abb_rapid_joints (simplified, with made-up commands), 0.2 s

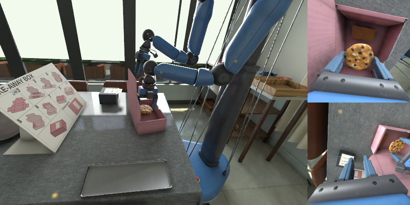R joints 8 -3 123 9 -103 -26, 451 -233 217, 29 12 -95, -37 93 0, 30. L joints -32 10 84 -3 -91 124, 452 -4 84, 8 1 -100, -100 -4 -8, 82. Torso joints 759. Base. Camera 626 643 489, -28 -83 -48, -96 28 7
T_ROB_R: MoveAbsJ [8.1,-3.5,122.7,9.2,-103.2,-26.4], v10, fine, tool0;
T_ROB_R: g_MoveTo 30.4;
T_ROB_L: MoveAbsJ [-31.9,9.9,84.3,-2.8,-90.6,124.1], v10, fine, tool0;
T_ROB_L: g_MoveTo 81.9;
Set_torso [758.7];
Set_base [0.0,0.0,0.0];

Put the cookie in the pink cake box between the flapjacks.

T_ROB_R: MoveAbsJ [8.1,-3.5,122.8,9.2,-103.2,-26.4], v10, fine, tool0;
T_ROB_L: MoveAbsJ [-30.5,13.5,71.4,-0.1,-85.0,122.7], v300, fine, tool0;
T_ROB_L: g_MoveTo 93.0;
Set_base [-0.1,-0.1,0.0];
